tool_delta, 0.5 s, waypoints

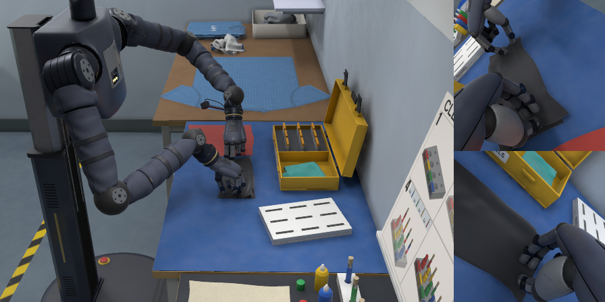R -4 930 1435, 0 100 0, 99 0 11, 14, tips 14 32 124, 24 61 125, 6 61 125, -10 40 66, -21 39 60. L -2 931 1642, 0 100 -1, 0 1 100, 2, tips 16 -41 122, 24 -61 125, 6 -56 124, -10 -40 61, -21 -39 55. Base. Camera 946, -1 48 88, 100 1 0

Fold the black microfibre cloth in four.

R498500498500499500501t500499501i500500500m500501500r500500500l500500500 L500501497499500500506t499505501i500501500m500499501r500499502l500500501 B500500500
